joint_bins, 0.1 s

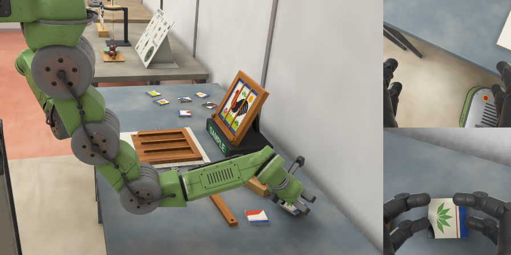R joints 14 19 3 86 45 -81 82, 690 -263 833, 68 19 -71, 27 -96 0, 25, tips 18 -26 129, 18 15 128, -18 31 132, -18 -31 132. L joints 106 -59 55 117 86 -135 64, 164 419 883, 52 21 -83, 31 -95 -5, 126, tips 18 74 147, 18 -74 147, -18 -74 147, -18 74 147. Torso joints 672. Base. Camera -6 -993 1510, 38 81 -44, 92 -40 7

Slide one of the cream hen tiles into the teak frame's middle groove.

128 122 134 138 138 112 131 50 128 128 128 128 133 129 128 132 130 128 124 130 128 128 128 128 128 128 128 255 128 128 128 128 128 128 128 128 128 128 128 128 128 128 128 128
